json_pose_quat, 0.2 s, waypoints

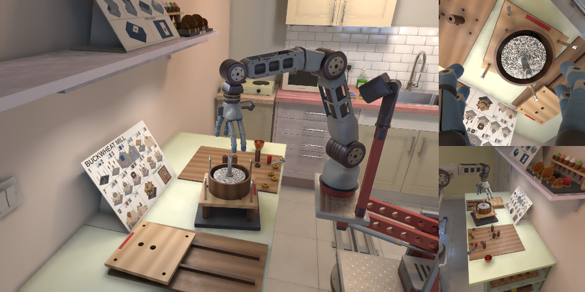R 764 319 287, 2 1 -100, -61 79 0, 126, tips 18 -74 146, 18 74 146, -18 74 146, -18 -74 146. Base. Camera 554 1312 746, 22 -88 -43, -97 -25 1
{"arm": {"position": [0.764, 0.319, 0.287], "rotation": [0.008, -0.323, 0.946, 0.001], "gripper": 0.126, "thumb": [0.018, -0.074, 0.146], "index": [0.018, 0.074, 0.146], "middle": [-0.018, 0.074, 0.146], "ring": [-0.018, -0.074, 0.146]}, "base": [0.000, 0.000, 0.000]}

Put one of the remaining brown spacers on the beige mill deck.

{"arm": {"position": [0.773, 0.287, 0.285], "rotation": [0.018, -0.298, 0.954, 0.000], "gripper": 0.118, "thumb": [0.018, -0.069, 0.147], "index": [0.018, 0.065, 0.147], "middle": [-0.018, 0.065, 0.147], "ring": [-0.018, -0.065, 0.147]}}
